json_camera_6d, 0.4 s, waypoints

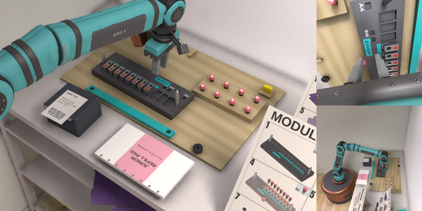R 4 -116 1400, -7 66 75, -59 57 -57, 29. Camera 1820, -1 -70 -71
{"arm": {"position": [0.004, -0.116, 1.400], "rotation": [0.803, 0.482, -0.351, -0.592, 0.575, -0.565], "gripper": 0.029}}

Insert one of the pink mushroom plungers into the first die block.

{"arm": {"position": [0.127, -0.084, 1.374], "rotation": [0.825, 0.402, -0.397, -0.565, 0.592, -0.575], "gripper": 0.029}}
